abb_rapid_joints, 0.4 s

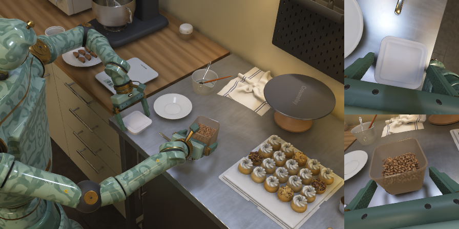R joints 68 0 -54 54 -116 45 -47, 666 126 43, 41 80 -45, 89 -45 0, 110. L joints 55 68 -55 133 -138 86 -5, 424 229 17, 31 -28 -91, -65 -76 1, 110. Torso joints 294. Camera 639 -1011 1195, -5 74 -68, 100 8 2
T_ROB_R: MoveAbsJ [67.9,-0.4,-53.8,54.3,-116.4,45.1,-47.2], vmax, fine, tool0;
T_ROB_R: g_MoveTo 109.7;
T_ROB_L: MoveAbsJ [55.0,67.5,-55.0,132.9,-138.3,85.7,-4.9], vmax, fine, tool0;
T_ROB_L: g_MoveTo 110.0;
Set_torso [293.6];

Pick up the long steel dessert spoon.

T_ROB_R: MoveAbsJ [67.4,1.1,-54.1,57.0,-117.3,45.5,-45.5], vmax, fine, tool0;
T_ROB_R: g_MoveTo 110.0;
T_ROB_L: MoveAbsJ [55.3,67.9,-54.6,133.4,-137.9,86.1,-5.0], vmax, fine, tool0;
